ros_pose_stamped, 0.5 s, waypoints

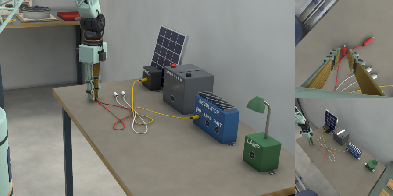R 598 494 835, -1 0 -100, 76 65 0, 28. Camera -2 -1384 1552, 40 85 -35, 91 -41 3
pose: {position: {x: 0.5982, y: 0.4936, z: 0.8348}, orientation: {x: -0.420, y: -0.908, z: 0.001, w: 0.003}}
gripper: {position: 0.0278}

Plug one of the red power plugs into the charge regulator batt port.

pose: {position: {x: 0.5982, y: 0.4935, z: 0.8286}, orientation: {x: -0.420, y: -0.908, z: -0.001, w: 0.002}}
gripper: {position: 0.0000}
